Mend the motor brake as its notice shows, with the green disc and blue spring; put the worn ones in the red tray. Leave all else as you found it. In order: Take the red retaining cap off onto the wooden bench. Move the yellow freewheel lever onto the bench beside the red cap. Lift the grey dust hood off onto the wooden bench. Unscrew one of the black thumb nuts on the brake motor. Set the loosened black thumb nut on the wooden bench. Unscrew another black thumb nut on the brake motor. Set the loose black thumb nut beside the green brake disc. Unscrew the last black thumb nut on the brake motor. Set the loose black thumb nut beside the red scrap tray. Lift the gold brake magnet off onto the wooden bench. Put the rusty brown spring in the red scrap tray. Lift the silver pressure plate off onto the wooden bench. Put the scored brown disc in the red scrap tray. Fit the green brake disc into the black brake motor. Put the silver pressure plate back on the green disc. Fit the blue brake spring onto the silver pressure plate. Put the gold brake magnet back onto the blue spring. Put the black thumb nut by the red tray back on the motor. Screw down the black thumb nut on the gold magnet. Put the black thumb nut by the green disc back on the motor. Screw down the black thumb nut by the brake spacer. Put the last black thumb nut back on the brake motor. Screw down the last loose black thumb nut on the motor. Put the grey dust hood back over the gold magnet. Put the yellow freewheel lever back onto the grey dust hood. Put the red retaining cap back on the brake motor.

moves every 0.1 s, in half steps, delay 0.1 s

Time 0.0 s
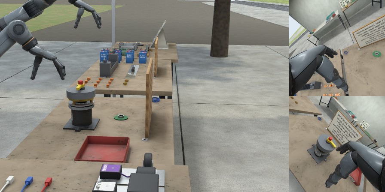C515 R396579628499600500597501525096t517487622i529606624m506607625r482607621e309588597 L423536733500600500403500475096t517513622i529394623m506393625r482393621e340516787

hold
R500494500
R500486500
R498472500
R498456502
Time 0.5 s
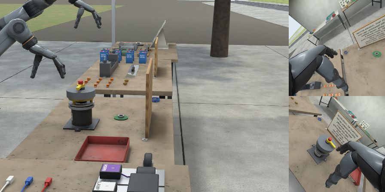C515 R396578628499600500597501525096t517487622i529606624m506607625r482607621e309587597 L423536733500600500403500475096t517513622i529394623m506393625r482393621e340516787

R500448502
R500446500
R500454500
R500468500
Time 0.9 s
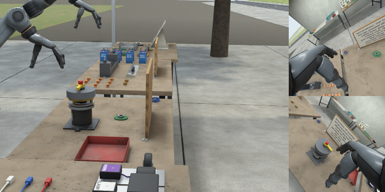C515 R396567628499600500597501525096t517487622i529606624m506607625r482607621e314581596 L423536733500600500403500475096t517513622i529394623m506393625r482393621e340516787

R500484500
hold
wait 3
Lr501511502
Lr504542495
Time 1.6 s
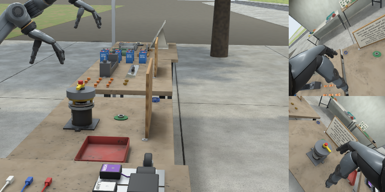C515 R396563628499600500597501525096t517487622i529606623m506607625r482607621e316578595 L423536733500600500403500475096t517513622i529394623m506393625r482393621e340516787

Lr505563468
Lr504553450
Lr501526456
hold
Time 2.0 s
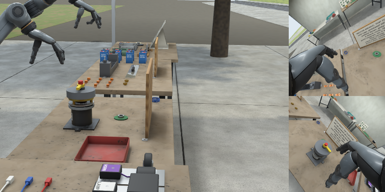C515 R396563628499600500597501525096t517487622i529606623m506607625r482607621e316578595 L423536733500600500403500475096t517513622i529394623m506393625r487456593e340516787

Lr500501492
Lr500500495
Lr500499496
Rr501490501
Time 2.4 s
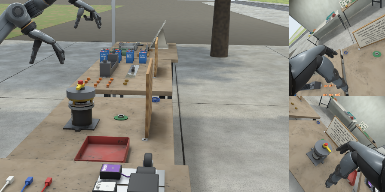C515 R396563628499600500597501525096t517487622i529606623m506607625r482607621e316578595 L423536733500600500403500475096t517513622i529394623m506393625r487461569e340516787

Rr504458495
Rr505437468
Rr504447448
Rr501475453
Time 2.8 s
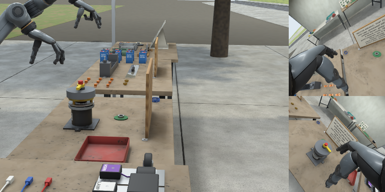C515 R396563628499600500597501525096t517487622i529606623m506607625r484579621e316578595 L423536733500600500403500475096t517513622i529394623m506393625r487460567e340516787

hold
hold
Rr500500497
hold
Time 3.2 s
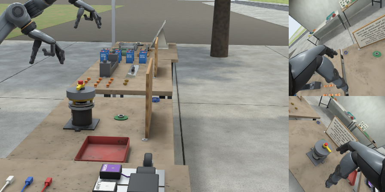C515 R396563628499600500597501525096t517487622i529606623m506607625r487540568e316578595 L423536733500600500403500475096t517513622i529394623m506393625r487460567e340516787

L500500498496500500500
L499500492492500499500
L499498488486500499500e495500511
L498498482480500498500e493496513
L496496476474500499500e494498517
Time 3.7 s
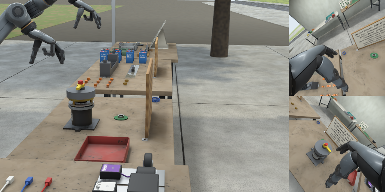C515 R396563628499600500597501525096t517487622i529606623m506607625r487540567e316578595 L423536731500600494403498475096t517513622i529394623m506393625r487460567e340517788

L495494472470500499500e496502518
L495492470462498502500e494502523
L493488467456496502500e491502527
L491480465450494503500e489502529
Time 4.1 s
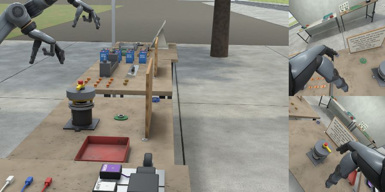C515 R396563628499600500597501525096t517487622i529606623m506607625r487540567e316578595 L423535724500596471403493475096t517513622i529394623m506393625r487460567e339517792

L489472465442492508500e487502531
L489464469437490510500e487504535
L490454475431486515500e486506538
L492446483425482519500e482506540
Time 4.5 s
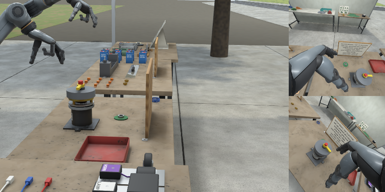C515 R396563628499600501597501525096t517487622i529606623m506607625r487540567e316578595 L421529716499579439405480475096t517513622i529394623m506393625r487460567e336517799

L499436494420478524500e480506540
L505428510416474528500e478506540
L512424523411470535500e476508541
L515422533406470541500e476508539
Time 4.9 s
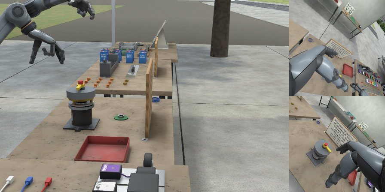C515 R396563628499600501597501525096t517487622i529606623m506607625r487540567e316578595 L420512712505525403417448482096t517513622i529394623m506393625r487460567e331518808

L515424535402470550500e477506534
L511430531397472558500e479506528
L504444524394476566500e480504524
L504468518393478577500
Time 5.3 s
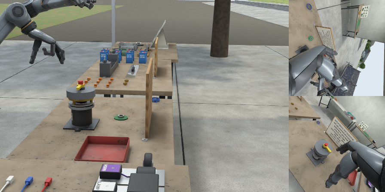C515 R396563629499600500597501525096t517487622i529606623m506607625r487540567e316578595 L424493720531460414444419517096t517513622i529394623m506393625r487460567e326519815

L504494518394478587500
L506526524398478590500
L510552537406474589500e485502515
L514568557416468586500e482502518
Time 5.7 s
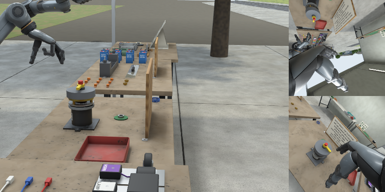C515 R396563628499600500597501525096t517487622i529606623m506607625r487540567e316578595 L427491726577446466487435574096t517513622i529394623m506393625r487460567e323519819

L518572579425464580500e478504520
L517572597434462571500e474506523
L512572607444462564500e470506525
L502574604452462561500e470506525
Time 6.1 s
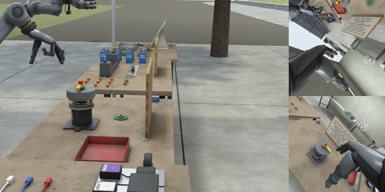C515 R396563628499600501597501525096t517487622i529606623m506607625r487540567e316578595 L432508744599496510489481598096t517513622i529394623m506393625r487460567e318521823

L489576595455464559500
L476580583457468558500
L464582568459470558500
L453578553463474556500
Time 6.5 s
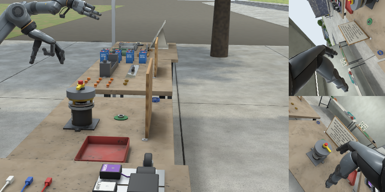C515 R396563628499600500597501525096t517487622i529606623m506607625r487540567e316578595 L429527766584546528466505594096t517513622i529394623m506393625r487460567e311522829

L448574541467478553500
L443568530471480551500
L438558520472484547500
L437548514474486545500
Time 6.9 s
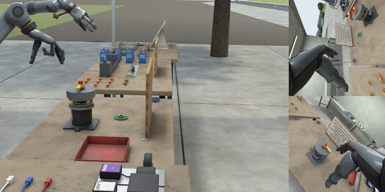C515 R396563629499600500597501525096t517487622i529606623m506607625r487540567e316578595 L417545776553582524446510583096t517513622i529394623m506393625r487460567e305523832

L440542508478488542500
L444534501479492536500
L448528499483494532500
L454522498485494530500
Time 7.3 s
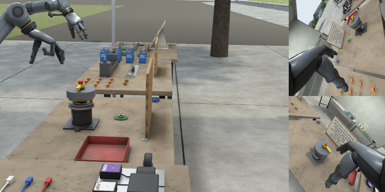C515 R396563628499600500597501525096t517487622i529606623m506607625r487540567e316578595 L402556778523597511436506577096t517513622i529394623m506393625r487460567e300525835

L460516498488496523500
L467510495490498519500
L476506496493498515500
L486504497495498509500
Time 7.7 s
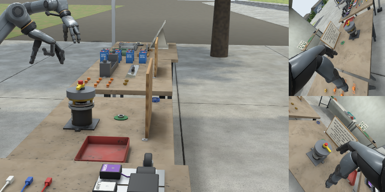C515 R396563629499600500597501525096t517487622i529606623m506607625r487540567e316578595 L392560777505600502433501574096t517513622i529394623m506393625r487460567e297526836

L492504499496500504500
hold
hold
hold
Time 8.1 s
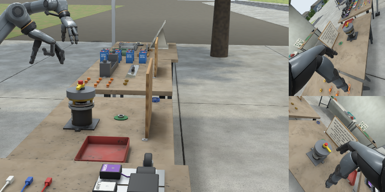C515 R396563629499600500597501525096t517487622i529606623m506607625r487540567e316578595 L390560776500600500433501574096t517513622i529394623m506393625r487460567e297526836

hold
R503500506
R507502513502498500500
R510504519504496502500e512502503
R515506527506496501500e521506506
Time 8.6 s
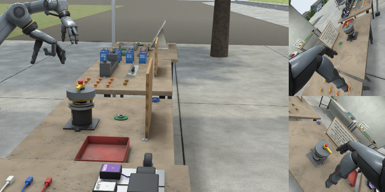C515 R397563630499600501596501526096t517487622i529606623m506607625r487540567e317578595 L390560776500600500433500574096t517513622i529394623m506393625r487460567e297526836

R519506534508496501500e525506508
R522506542508494501500e527506509
R523506550510492501500e531504511
R524506558510492503500e535504513
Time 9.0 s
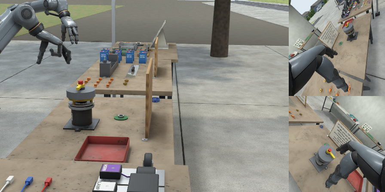C515 R402565639498600507595500530096t517487622i529606623m506607625r487540567e322579597 L390560776500600500433500574096t517513622i529394623m506393625r487460567e297526836

R526506564510492503500e540502514
R527504572510490503500e546498518
R524504580510490503500e546500520
R522502586511490505500e548494521
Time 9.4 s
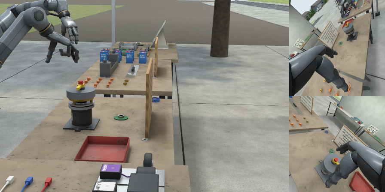C515 R407566654494599514593501537096t517487622i529606623m506607625r487540567e331579600 L390560776500600500433500574096t517513622i529394623m506393625r487460567e297526836

R521502592509488505500e550490523
R517502597509488505500e553486527
R514500599507490505500e553482529
R508500602505490506500e551476529
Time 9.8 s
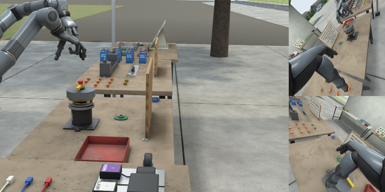C515 R412566675488597519589503545096t517487622i529606623m506607625r487540567e343576605 L390560776500600500433500574096t517513622i529394623m506393625r487460567e297526836

R504500602505490506500e549472531
R500500600503490506500e550468535
R497500597500492504500e543460532
R495502593498494504500e541454534
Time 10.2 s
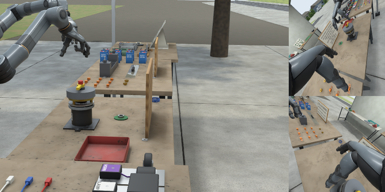C515 R412566698481596519585506552096t517487622i529606623m506607625r487540567e354569613 L390560776500600500433500574096t517513622i529394623m506393625r487460567e297526836

R492504585496496504500e537450533 Le500494498
R491506577494498503500e531448531
R493508569492502501500e525442532 Le498498500
R496510561492504501500e521438532
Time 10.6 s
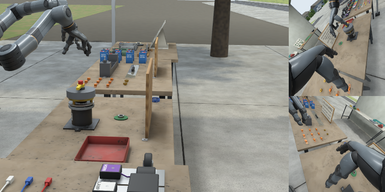C515 R411567714478597514584511554096t517487622i529606623m506607625r487540567e363558620 L390560776500600500433500574096t517513622i529394623m506393625r487460567e297525836

R499508552492506501500e515436529
R502508540492508499500e509436527 L500498500
R505508530490510497500e502434524
R510508519490512497500e498438522
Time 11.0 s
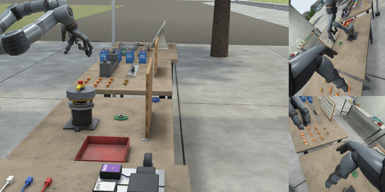C515 R411570726478597507586516548096t517487622i529606623m506607625r487540567e367544627 L390560776500600500433500574096t517513622i529394623m506393625r487460567e297525836

R513504511491514495500e494440521
R518502502491516493500e490442517
R522498494493518493500e485442515
R523494488493518493500e481444514
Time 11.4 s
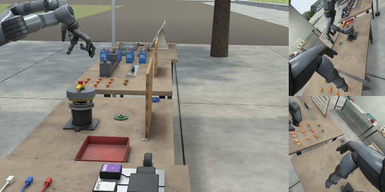C515 R414571728483599502592515537096t517487622i529606623m506607625r487540567e366530632 L390560776500600500433500574096t517513622i529394623m506393625r487460567e297525836

R526490481493518493500e479448512
R528488477495518492500e479454508
R528484475497518492500e476458506
R525482471497518490500e476460504
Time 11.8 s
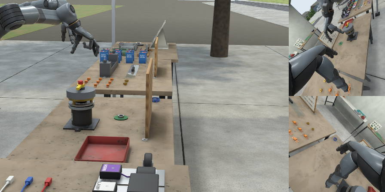C515 R421569723488599499597511523096t517487622i529606623m506607625r487540567e361519635 L390560776500600500433500574096t517513622i529394623m506393625r487460567e297525836

R523482472497516490500e476464502
R523480470499516492500e478470502
R521480472499514494500e478474502
R518482474499512494500e480476502
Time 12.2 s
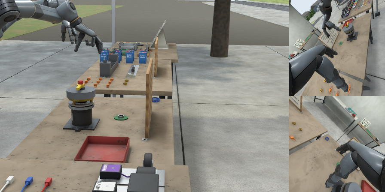C515 R426564717495600500599505510096t517487622i529606623m506607625r487540567e356511635 L390560776500600500433500574096t517513622i529394623m506393625r487460567e297525836

R516484476499510494500e482482500
R512486481501510494500e486486499
R509488485502508496500e490488499
R507492489500504498500e492492501
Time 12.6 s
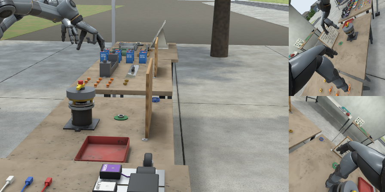C515 R430561712499600500600501502096t517487622i529606623m506607625r487540567e352507636 L390560776500600500433500574096t517513622i529394623m506393625r487460567e297526836

R503496494500502498500e496496500
hold
hold
hold
R500500500 B501500498
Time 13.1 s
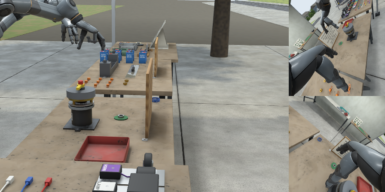C515 R430560711500600500600500501096t517487622i529606623m506607625r487540567e351505635 L390560776500600500433500574096t517513622i529394623m506393625r487460567e297525836

B503500490
B507500477
R502502496 B510500463
R503502494 L506502495 B514499452
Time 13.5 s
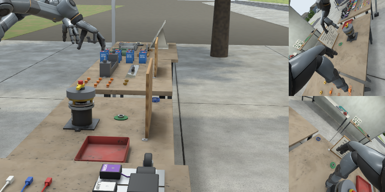C515 R431560707500600500600500498096t517487622i529606623m506607625r487540567e350506634 L393560773501600499435501576096t517513622i529394623m506393625r487460567e302525836

L503500494 B517499443
R502500496 L502500496 B519499436
R500500498500502500500 B521499431
B522498427
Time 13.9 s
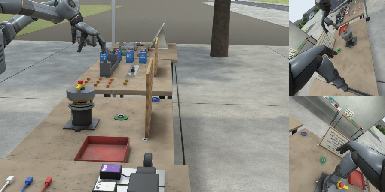C515 R435560684500600500599500484096t517487622i529606623m506607625r487540567e342506622 L406560756500600499446501584096t517513622i529394623m506393625r487460567e329525830

B523498424
B522498425
B522498428
B521498433
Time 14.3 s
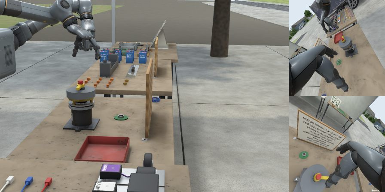C515 R433560645500600500591500458096t517487622i529606623m506607625r487540567e329506610 L424560722500600500470500595096t517513622i529394623m506393625r487460567e364525815

B519499439
B516499448
B513499457
R498498502 B510499467
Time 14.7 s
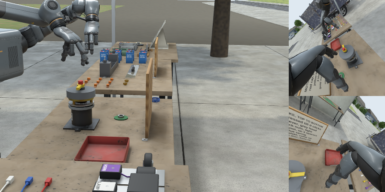C515 R425560617500600500581500442096t517487622i529606623m506607625r487540567e317506602 L431560693500600500488500599096t517513622i529394623m506393625r487460567e390525797

R500498504 B506499479
L498498504
R501498506500498500500 L499498506500500500500
hold
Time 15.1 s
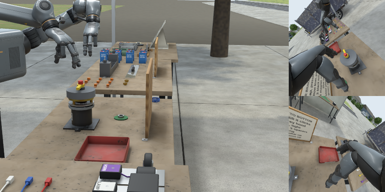C515 R421560607500600500577500436096t517487622i529606623m506607625r487540567e312506600 L432560683500600500495500600096t517513622i529394623m506393625r487460567e399525789

L500500502
hold
hold
hold
